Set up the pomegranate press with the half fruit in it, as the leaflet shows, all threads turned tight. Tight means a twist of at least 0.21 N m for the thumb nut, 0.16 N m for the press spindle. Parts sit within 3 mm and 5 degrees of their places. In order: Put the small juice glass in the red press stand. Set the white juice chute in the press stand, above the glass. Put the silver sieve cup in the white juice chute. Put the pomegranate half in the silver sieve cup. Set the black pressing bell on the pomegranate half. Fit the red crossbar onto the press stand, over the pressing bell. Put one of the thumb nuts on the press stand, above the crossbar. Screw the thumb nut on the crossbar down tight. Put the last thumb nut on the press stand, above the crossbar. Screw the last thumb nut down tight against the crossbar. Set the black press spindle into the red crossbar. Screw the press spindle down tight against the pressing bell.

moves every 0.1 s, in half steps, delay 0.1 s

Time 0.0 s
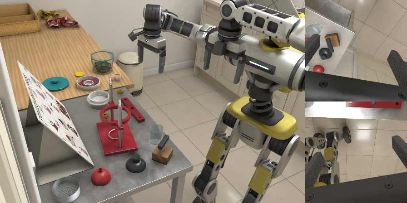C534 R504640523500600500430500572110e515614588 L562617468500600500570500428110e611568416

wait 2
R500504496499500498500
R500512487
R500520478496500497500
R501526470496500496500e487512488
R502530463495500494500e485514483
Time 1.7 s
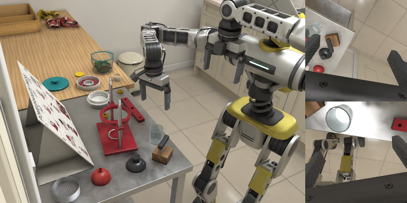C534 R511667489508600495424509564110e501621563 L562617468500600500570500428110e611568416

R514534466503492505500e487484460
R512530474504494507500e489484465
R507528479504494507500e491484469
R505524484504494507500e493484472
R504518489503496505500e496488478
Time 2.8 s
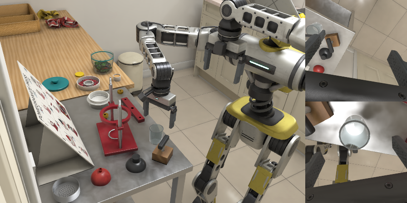C534 R514677481500600500419500558110e498615552 L562617468500600500570500428110e611568416

R496510493500500500470
R492524488
R492538488
R495544494
R498538496
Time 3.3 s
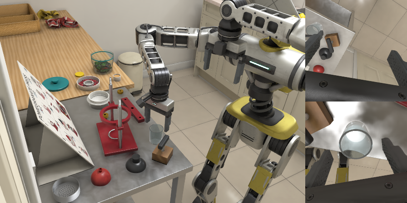C534 R512684479500600500419500558080e497618549 L562617468500600500570500428110e611568416

R499526498
R500514500
hold
hold
hold
R500498500500500500472
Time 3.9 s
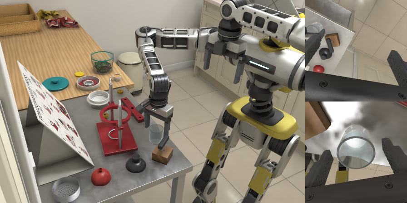C534 R512688479500600500419500558080e497620549 L562617468500600500570500428110e611568416

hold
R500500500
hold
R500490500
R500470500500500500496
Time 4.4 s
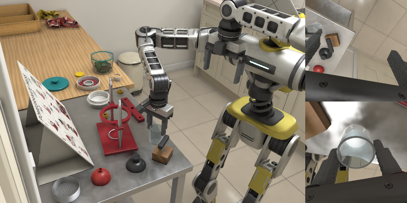C534 R512687479500600500419500558055e497620549 L562617468500600500570500428110e611568416

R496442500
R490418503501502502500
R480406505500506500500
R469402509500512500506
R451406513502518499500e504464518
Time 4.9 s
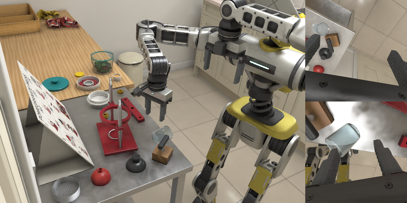C534 R508665480500600499422500562051e498612552 L562617468500600500570500428110e611568416

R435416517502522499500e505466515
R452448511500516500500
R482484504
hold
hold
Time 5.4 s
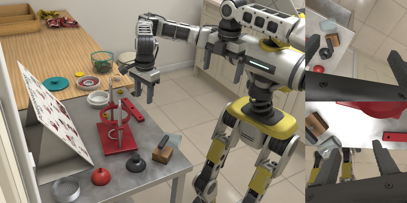C534 R499654483500600500429500570052e499608555 L562617468500600500570500428110e611568416

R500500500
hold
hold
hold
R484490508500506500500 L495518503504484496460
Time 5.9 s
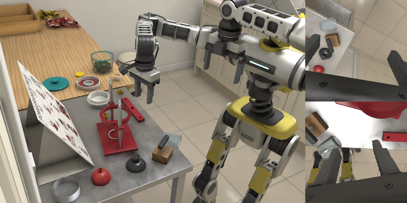C534 R499653483500600500429500570052e499608554 L562617468500600500570500428110e611568416

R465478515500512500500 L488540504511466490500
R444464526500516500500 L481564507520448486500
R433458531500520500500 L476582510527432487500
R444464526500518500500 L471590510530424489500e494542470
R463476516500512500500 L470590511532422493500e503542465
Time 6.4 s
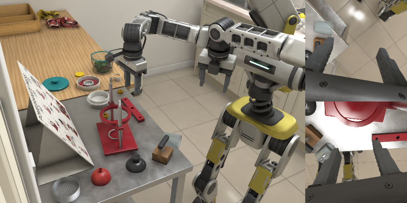C534 R485645489500600499440501580052e500606558 L556635470506597522596501473070e607577411

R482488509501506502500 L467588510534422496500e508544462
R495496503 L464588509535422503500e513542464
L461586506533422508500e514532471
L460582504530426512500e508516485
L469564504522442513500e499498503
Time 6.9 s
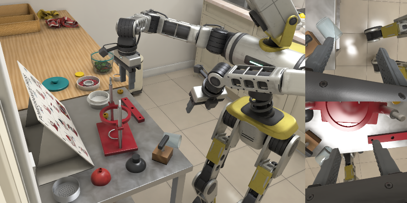C534 R483643490500600500442500582052e500605558 L546659473477586546589500545070e610586403

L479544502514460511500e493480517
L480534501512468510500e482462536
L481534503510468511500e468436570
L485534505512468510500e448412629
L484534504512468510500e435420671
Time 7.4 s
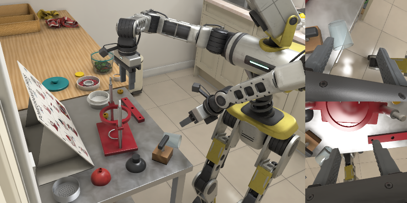C534 R483643490499600500442500582052e500606558 L541670474455577545570499572070e602573420

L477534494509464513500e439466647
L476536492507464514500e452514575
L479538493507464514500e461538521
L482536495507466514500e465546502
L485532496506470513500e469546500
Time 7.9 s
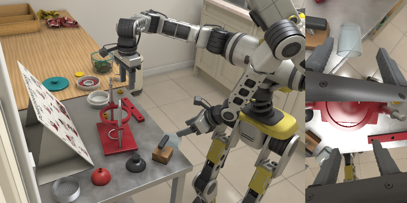C534 R483643490500600500442500582052e500606558 L536680472433567532543500590070e590575439

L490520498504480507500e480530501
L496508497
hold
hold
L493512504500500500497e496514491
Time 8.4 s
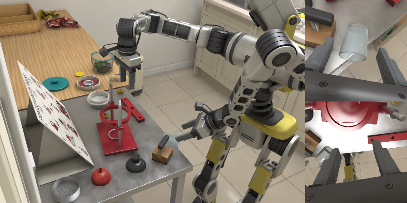C534 R483643490499600500442500582052e500606558 L534683472428564527535500594070e587579439

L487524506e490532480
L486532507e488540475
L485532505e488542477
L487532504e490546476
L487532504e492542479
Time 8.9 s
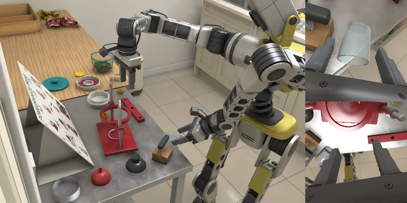C534 R483643490500600500442500582052e500606558 L531691473428564527535500594067e584590433

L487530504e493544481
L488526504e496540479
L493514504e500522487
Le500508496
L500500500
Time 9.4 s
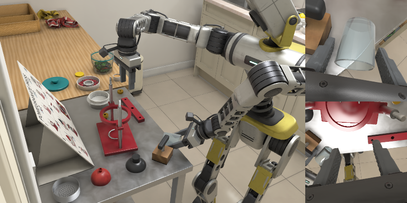C534 R483643490500600500442500582052e500606558 L528696474428564527535500594067e583597429

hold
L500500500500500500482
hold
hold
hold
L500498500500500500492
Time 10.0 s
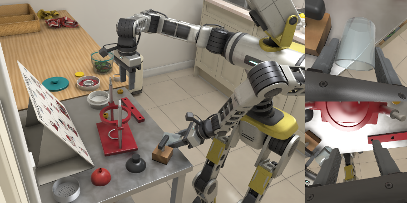C534 R483643490500600500442500582052e500606558 L528696474428564527535500594055e583597429

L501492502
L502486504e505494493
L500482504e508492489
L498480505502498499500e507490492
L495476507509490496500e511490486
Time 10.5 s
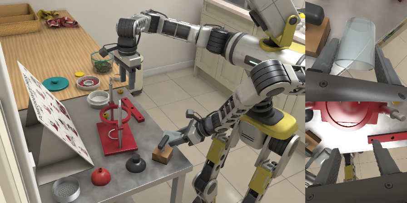C534 R483643490500600500442500582052e500606558 L528692475428564527534499594055e584595428

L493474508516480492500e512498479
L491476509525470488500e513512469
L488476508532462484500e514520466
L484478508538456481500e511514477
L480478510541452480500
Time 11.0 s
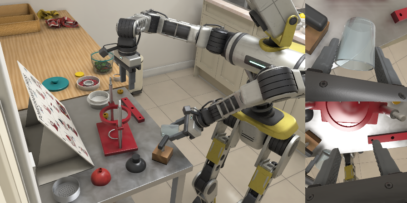C534 R483643490500600500442500582052e500606558 L525686478430568521503473596055e588597421

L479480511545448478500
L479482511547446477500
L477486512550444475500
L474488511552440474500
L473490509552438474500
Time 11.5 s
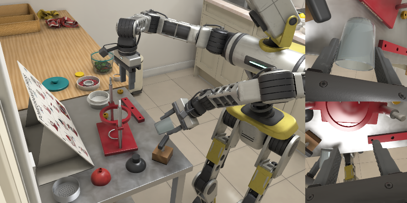C534 R483643490499600500442500582052e500606558 L519681481436575518448441562055e587599421

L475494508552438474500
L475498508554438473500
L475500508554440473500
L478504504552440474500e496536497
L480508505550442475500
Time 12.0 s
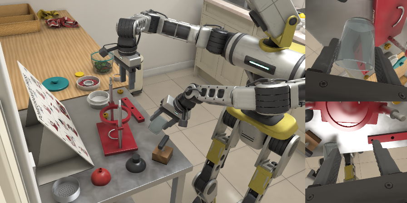C534 R483643490500600500442500582052e500606558 L512681483445581523416446489055e586608420

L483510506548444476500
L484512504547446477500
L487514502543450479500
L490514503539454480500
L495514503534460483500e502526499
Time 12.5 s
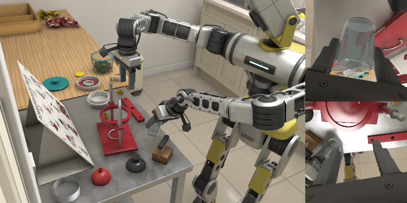C534 R483643490500600500442500582052e500606558 L508684484450581532428482433055e586620419

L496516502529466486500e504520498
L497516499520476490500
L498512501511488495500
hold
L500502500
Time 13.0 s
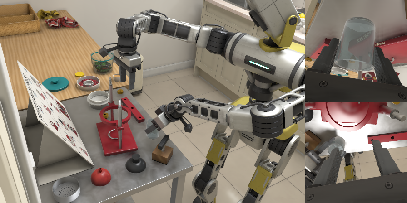C534 R483643490500600500442500582052e500606558 L507688484451579535442500419055e587624419

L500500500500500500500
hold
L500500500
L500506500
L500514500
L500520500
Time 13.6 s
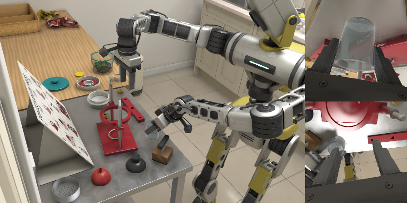C534 R483643490500600500442500582052e500606558 L507690484451579535442500419055e587625419

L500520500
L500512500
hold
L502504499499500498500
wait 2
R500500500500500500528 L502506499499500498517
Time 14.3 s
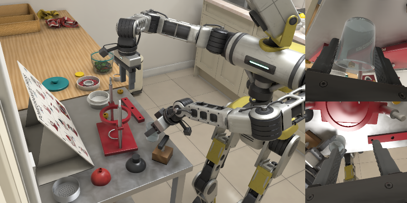C534 R483643490500600500442500582052e500606558 L507692484451579536442500419055e587627420

hold
hold
hold
L500496500
L500478500
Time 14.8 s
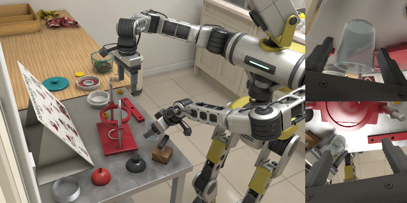C534 R483643490499600500442500582080e500606558 L507692484451580535442500419072e587627420

L500458500
L505434493499500498500
L516418483496500497500e509442478
L537420462493500490500e521434465
R502502499 L555432444490500485500e536440455
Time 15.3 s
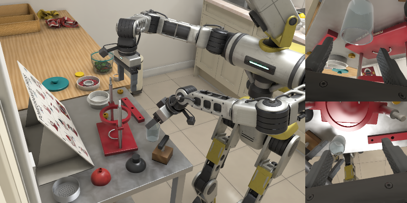C534 R483643490500600500442500582080e500605558 L511675480454583533442500419072e589615414

R513514496500502500500 L565438432488500481500e544444454
R530532494502506499500 L570442429488500479500e545446460
R549550491502508499500 L570440429486502480500e550446462
R565568488500510500500 L570440429486502480500e552452465
R575578485499512498500 L569440428488500479500e552456470
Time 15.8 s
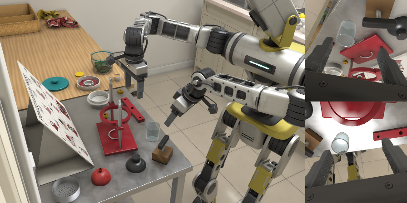C534 R493654488500600501447499585080e500609559 L530658461469592522441499419072e602600403

R577580484499514498500 L569440428488500479500e554458473
R573578486500512500500 L569442428488500479500e554460478
R565574488500510500500 L571442427486500480500e554460482
R543560492499508498500 L571440427486500480500e554462487
R519542497 L570438429488500479500e551466490
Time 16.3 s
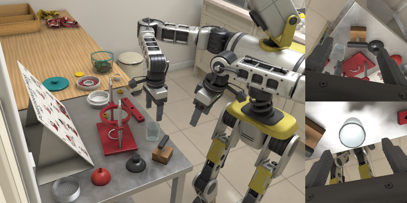C534 R511674484500600500456500590080e499614555 L549641441486598510442499419072e618589397

R504522500 L566440431488500479500e547470492
R500506500 L562446436488500481500e542474495
L547460450491500487500
L529474468493500490500
L513488485
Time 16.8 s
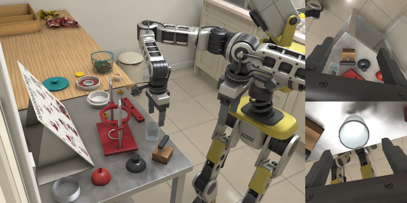C534 R511677484501600500456500590080e498615555 L563629426499600501441500419072e628583395

hold
L501500497
hold
hold
hold
R493512495
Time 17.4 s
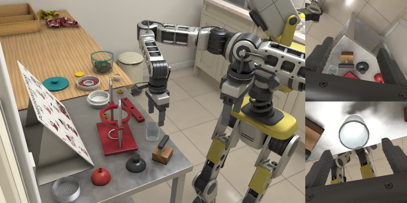C534 R511677484501600500456500590080e498615555 L563628426500600500441500419072e628583395

R487524491
R489536492
R493544495
R497540499
R498528501
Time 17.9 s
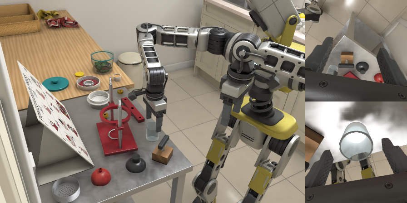C534 R509685483501600500456500590080e498619553 L563628426500600500442500419072e628583395

R500514500
hold
hold
hold
R500498500501500502471
hold
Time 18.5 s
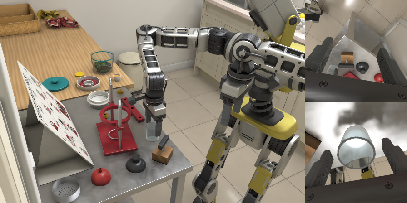C534 R509688483501600500456500590080e498620553 L563628426500600500441500419072e628583395

R500500500
hold
R500490500
R500468500500500500495
R497440499
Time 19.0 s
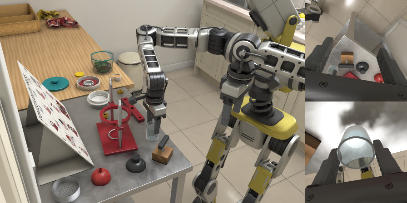C534 R509686483500600501456499590054e498619553 L563628426500600500441500419072e628583395

R492416497e501464506 Le502500499
R484404495e501458502
R473400491
R455404491500502500500
R435412495500504500500
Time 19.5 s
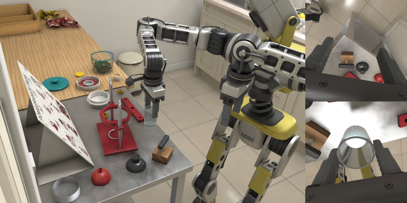C534 R504662481500600500457500590054e498609553 L563628426500600500442500419072e628584395

R416428502500506500500
R402446506500506500500
R399472503498506501500
R403500494
R426524490501502502500
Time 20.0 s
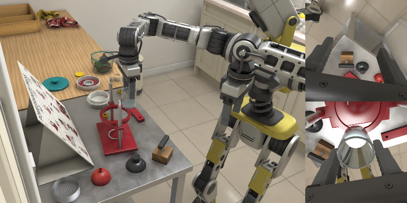C534 R480648482501600499461501592054e498606550 L563628426500600500441500419072e628584395

R462538492
R487534497
hold
hold
hold
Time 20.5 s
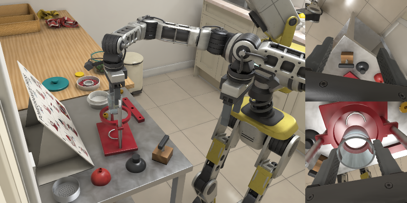C534 R472654481500600500462500592054e498608548 L563628426500600500441500419072e628584395

R500510500
R500518500
R501520502
R500520500e501502506
R500526500e500504504
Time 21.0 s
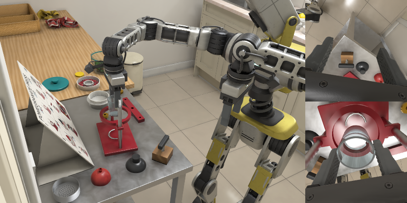C534 R472657481500600500462500592054e498610548 L563628426500600500441500419072e628583395

R500536500e500510504
R500552500e500518504
R500566500e499520498
R500570500
R502568499
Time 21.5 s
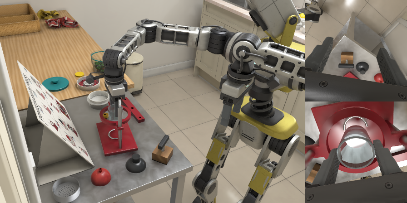C534 R472671481500600500462500592054e497614548 L563628426500600500442500419072e628584395

R500556500
R500542500
R500526500
R500514500
hold
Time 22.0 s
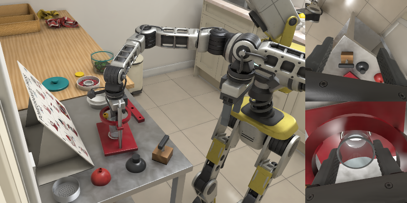C534 R472683481500600500462500592054e497618548 L563628426500600500442500419072e628584395

hold
hold
R500504500500500500510
R500504500500500500504
hold
hold
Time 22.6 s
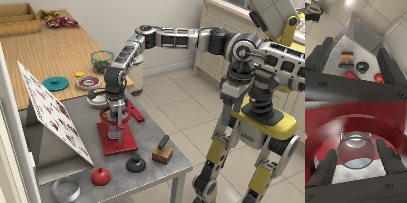C534 R472684481500600500462500592058e497618547 L563628426500600500441500419072e628584395

R500488500
R500470500
R500446500
R500424500
R497410499500502500500
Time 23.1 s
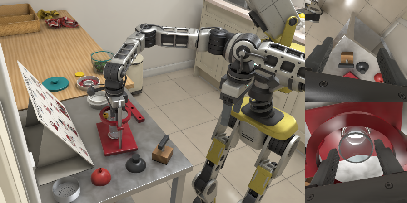C534 R472675481500600500462500592058e497615548 L563628426500600500442500419072e628584395

R493406499
R479406497500506500500
R462406495500512500500
R451424509500520500500
R441458538500528500500
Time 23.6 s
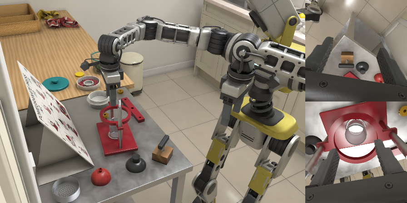C534 R466650480500600500468500595058e498606544 L563628426500600500442500419072e628584395

R444500568500528500500e503496532
R460536585500524500500
R475556589500520500500
R480566590501518502500
R482566589501516502500
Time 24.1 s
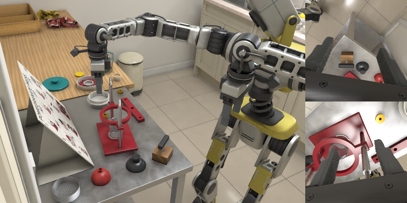C534 R455655500500600500491500600058e500610559 L563628426500600500441500419072e628583395

R483562591500514500500
R483560591500514500500
R482560594500514500500
R484558593500514500500
R484554589500514500500
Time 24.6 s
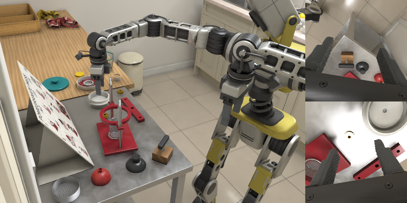C534 R450672526500600500505500600058e506615574 L563628426500600500442500419072e628583395

R488546571500510500500
R491534545500506500500
R495520522
R499508507502502499500
hold
